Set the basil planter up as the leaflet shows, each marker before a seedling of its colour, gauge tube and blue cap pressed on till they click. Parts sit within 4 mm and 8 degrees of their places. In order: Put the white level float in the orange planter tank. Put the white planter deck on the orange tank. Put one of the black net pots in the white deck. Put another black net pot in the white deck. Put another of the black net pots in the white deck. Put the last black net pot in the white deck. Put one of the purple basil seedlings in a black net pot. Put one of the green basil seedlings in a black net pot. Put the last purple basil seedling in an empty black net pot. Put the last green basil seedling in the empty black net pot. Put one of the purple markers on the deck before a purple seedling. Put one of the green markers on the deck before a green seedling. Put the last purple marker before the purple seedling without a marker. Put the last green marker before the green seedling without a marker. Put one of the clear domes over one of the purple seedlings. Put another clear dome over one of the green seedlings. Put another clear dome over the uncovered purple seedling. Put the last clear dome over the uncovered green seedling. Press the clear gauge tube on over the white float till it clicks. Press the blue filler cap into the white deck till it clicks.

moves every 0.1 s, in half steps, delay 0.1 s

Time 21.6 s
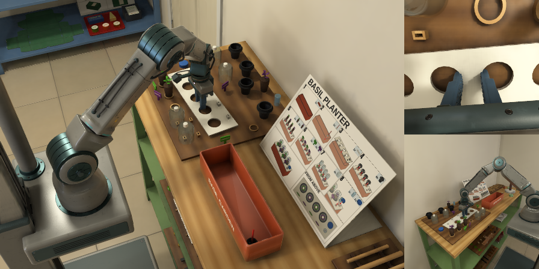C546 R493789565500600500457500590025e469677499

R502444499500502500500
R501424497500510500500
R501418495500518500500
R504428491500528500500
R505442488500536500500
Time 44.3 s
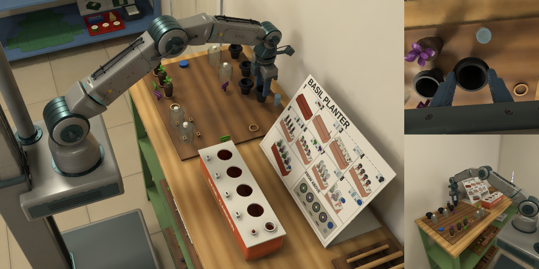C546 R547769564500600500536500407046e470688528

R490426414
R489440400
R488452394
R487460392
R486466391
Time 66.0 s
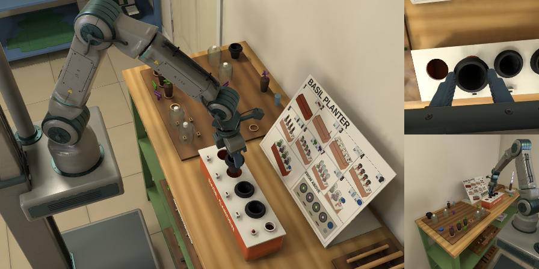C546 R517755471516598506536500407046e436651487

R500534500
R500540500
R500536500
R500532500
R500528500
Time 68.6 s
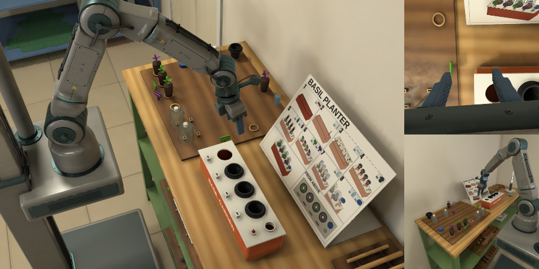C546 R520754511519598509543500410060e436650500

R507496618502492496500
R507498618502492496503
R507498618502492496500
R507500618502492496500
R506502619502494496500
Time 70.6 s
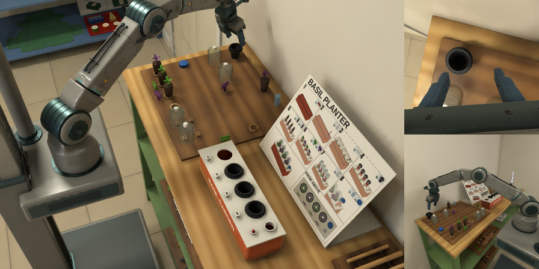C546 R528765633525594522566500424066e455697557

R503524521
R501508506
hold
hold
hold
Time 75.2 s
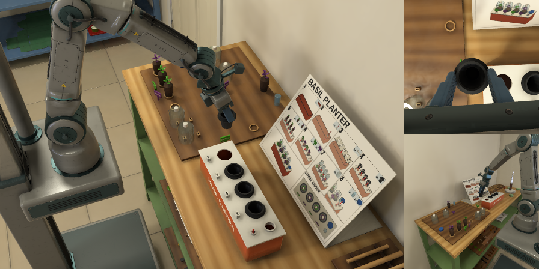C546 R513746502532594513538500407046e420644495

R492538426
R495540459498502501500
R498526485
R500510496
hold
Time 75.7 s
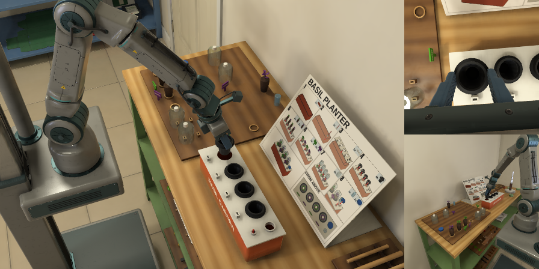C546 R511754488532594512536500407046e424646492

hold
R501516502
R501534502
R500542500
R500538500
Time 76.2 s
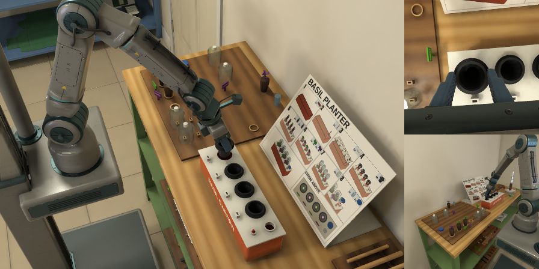C546 R511759488532594512536500407046e428647491

R500532500
R500528500
R500522500
R500516500
R500510500
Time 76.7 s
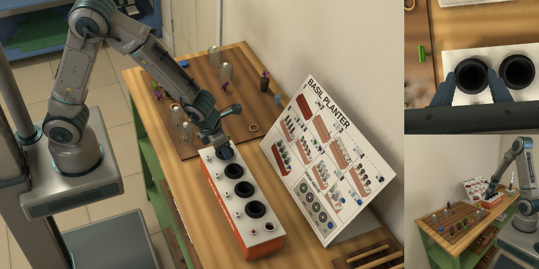C546 R511767488532594512536500407046e433649490

hold
hold
hold
R500500500500500500514
R500500500500500500511
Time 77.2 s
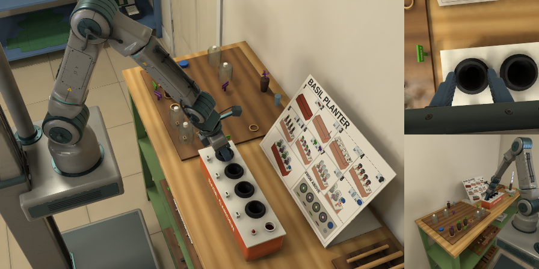C546 R511768488532594512536500407055e433649490

hold
hold
R498484504
R494458513
R483442535500502500500
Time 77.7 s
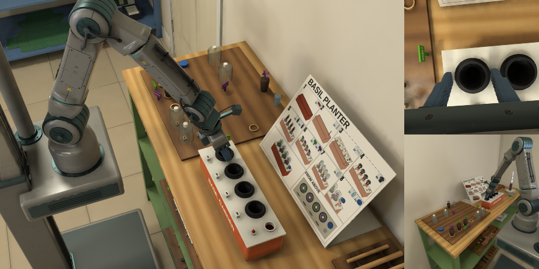C546 R511764489532594512536500407057e430648491

R468444564499508505500
R455456588498512508500
R452466598498512508500
R451476599498512508500
R449482600498514508500
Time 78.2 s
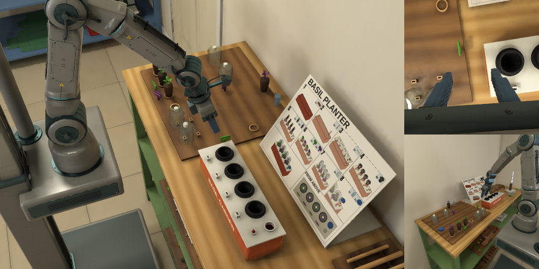C546 R500753511527596508527500404057e415643498

R449484600498514508500
R447488601499514510500
R450490602499514510497
R448494603499512510500
R448496603500512509500
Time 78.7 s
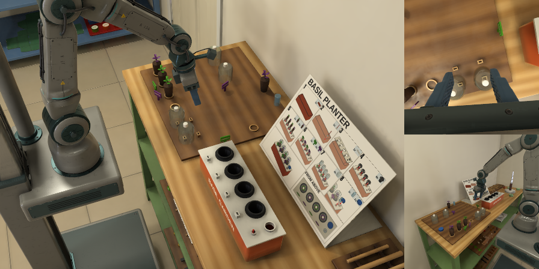C546 R487750538521598503515500401054e411643503

R447498601500514509500
R448498603500514509500
R448500603499512510500
R448502603499512510500
R447506601500514509500
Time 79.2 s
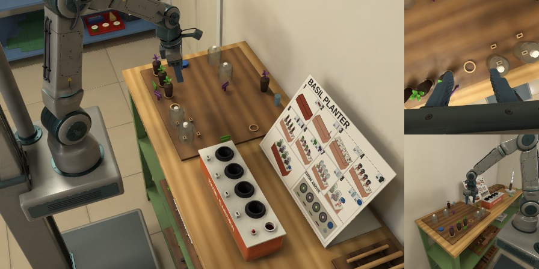C546 R474749565513599500503499400054e414645512

R447508601500514509500
R448510603500512509500
R448512603503512510500
R448516603503512510500
R448522599500512509500
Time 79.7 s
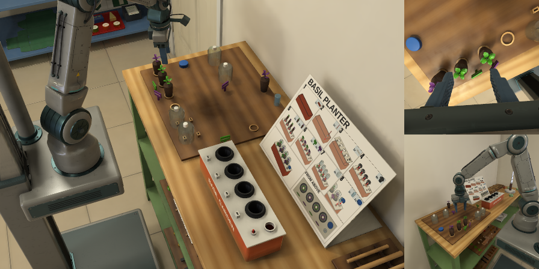C546 R460752592505600500491500400054e419650527

R450532598500512509500
R459538581501510506500
R473540557502506503500
R486532529
R494516510
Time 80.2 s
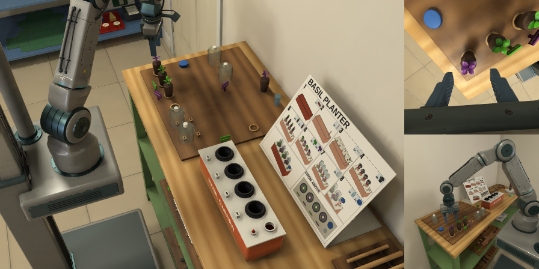C546 R451761610500600499484499401054e422658541

hold
hold
R502500499
hold
hold
R502500499
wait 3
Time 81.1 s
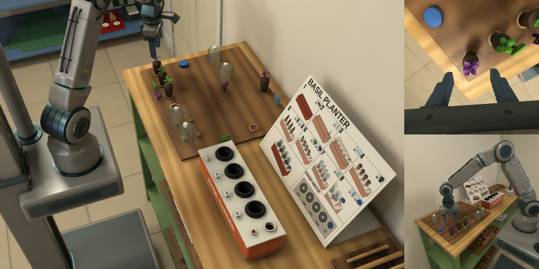C546 R451762610500600500484500401054e422658541

R498524501
R499550503
R499562503
R500554500
R499542498
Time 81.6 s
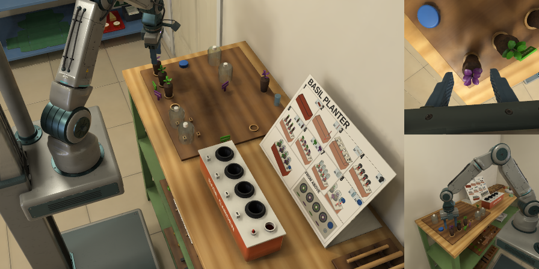C546 R451773611500600500484500401054e425662546

R499532498
R500520500
R500506500
hold
R499498498500500500475
hold
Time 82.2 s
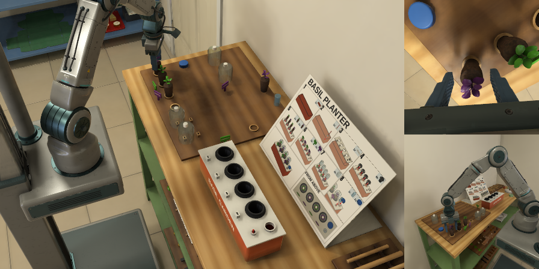C546 R451777611500600500484500401054e425664548

hold
hold
R500496500
R500474500500500500497
R502444499
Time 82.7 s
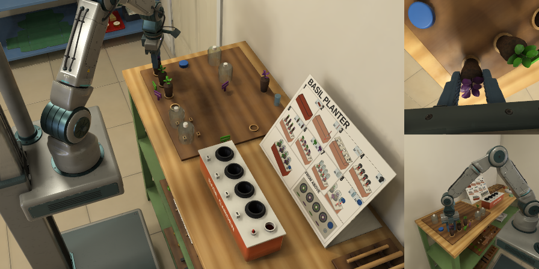C546 R451775611500600500484500401032e425663547

R506414490
R511400480
R521400460
R528408440
R536422422
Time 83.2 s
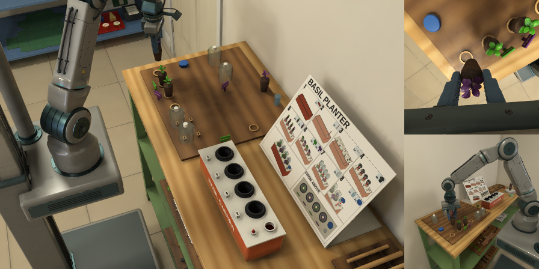C546 R455751603500600500484500401032e420653533

R541436414
R544448408
R546456403
R547464400
R548470399
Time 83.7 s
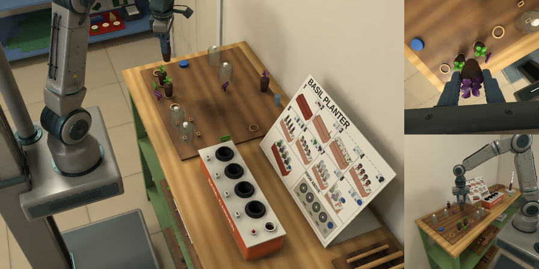C546 R466738578500600500484500401032e415646515

R548476399
R549480396
R549484396
R549486396
R549488396
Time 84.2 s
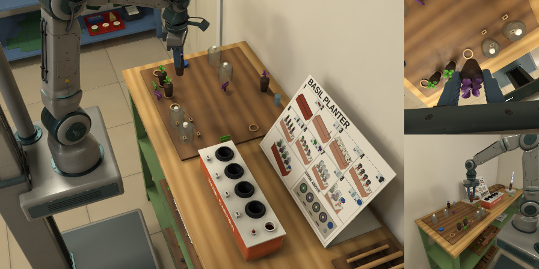C546 R478733551500600500484500401032e411643505

R548492394
R550496393
R550498393
R551500395
R549500396
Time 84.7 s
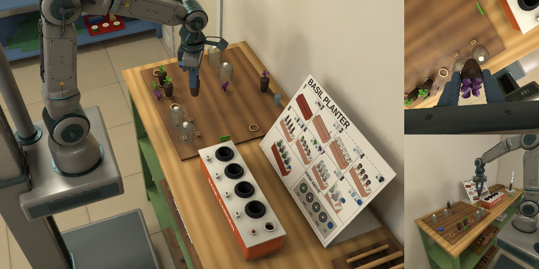C546 R491732523500600500484500401032e412643500

R549502396
R551504395
R550508393
R550510393
R548512394
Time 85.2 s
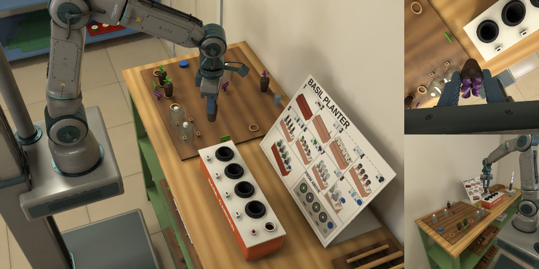C546 R504733496500600500484500401032e422645498

R549512396
R549514396
R547516397
R547520397
R547522397
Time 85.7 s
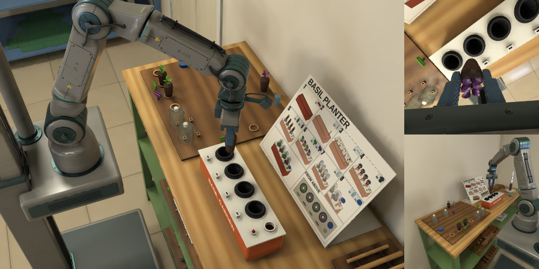C546 R516737468499600500484500401032e437651493

R547526397
R547528397
R547536400
R543542409
R531546434
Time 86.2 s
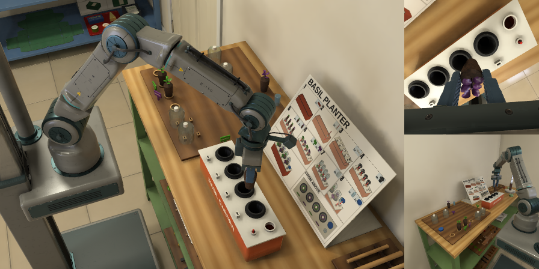C546 R528746442499600500484500401032e454662482

R518544462
R507528484
hold
hold
hold
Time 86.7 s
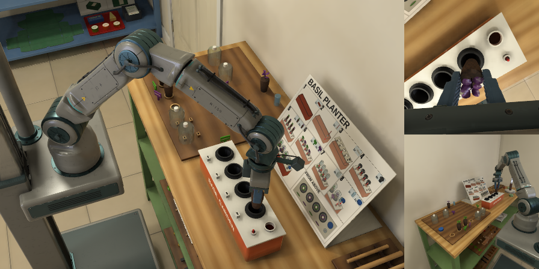C546 R530752437500600500484500401032e458666479

hold
hold
R499500503
hold
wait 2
R498518501
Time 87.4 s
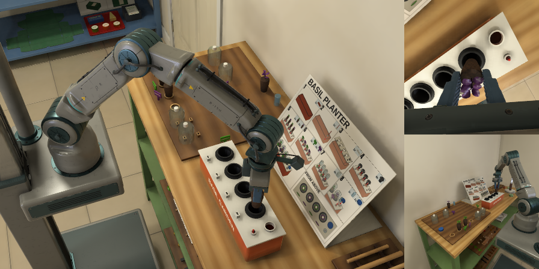C546 R530752437500600500484500401032e458666479

R498538501
R500546500501500502500
R499540498
R497536499
R498532501
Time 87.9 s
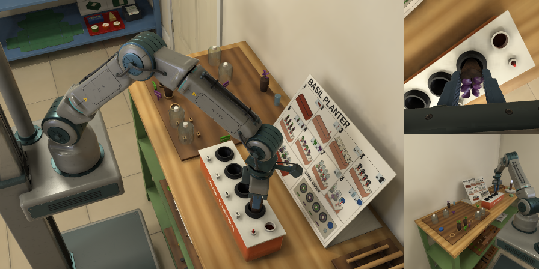C546 R530761437499600500484500401032e461669478

R500524500
R500518500
R500510500
hold
R500500500
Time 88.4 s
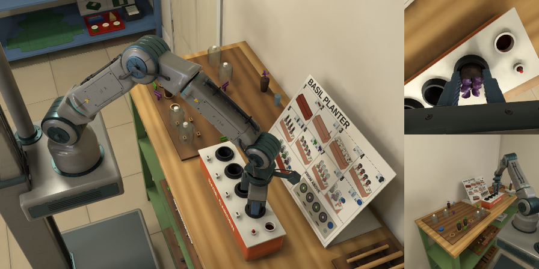C546 R530766437499600500484500401032e462670478

hold
R500500500500500500515
hold
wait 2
R500496500
R500472500
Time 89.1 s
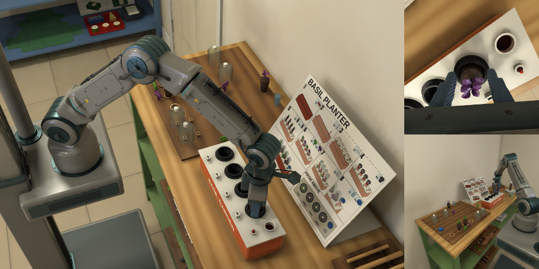C546 R530766437499600500484500401047e462670478

R498444504
R490424522
R478420547
R465438573
R456460592
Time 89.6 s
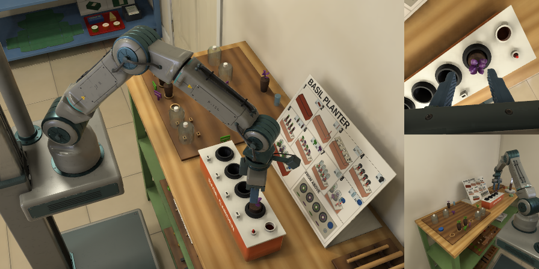C546 R527750444500600500484500401047e453661484

R451476604
R450482607500500500503
R447488606
R447492606
R449494605
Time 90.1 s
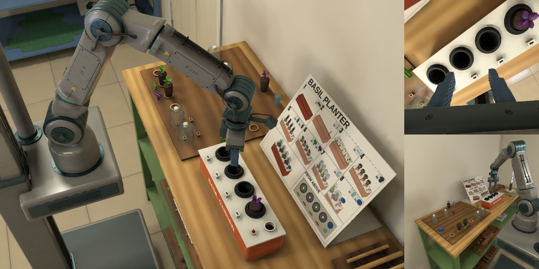C546 R514745471500600500484500401050e436650494

R449494605
R449496605
R448498608
R448500608500500500503
R448502608
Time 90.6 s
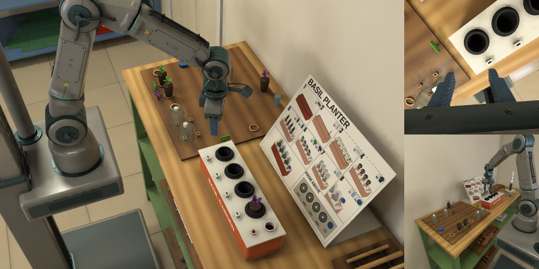C546 R501744499500600500484500401051e422645500

R449504605
R449506605
R449506605
R447508606
R449510605
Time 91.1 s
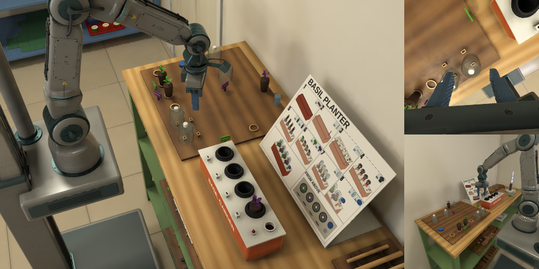C546 R488746526500600499484499401053e415644503

R449514605
R449516605
R449518605
R449520605
R450524602
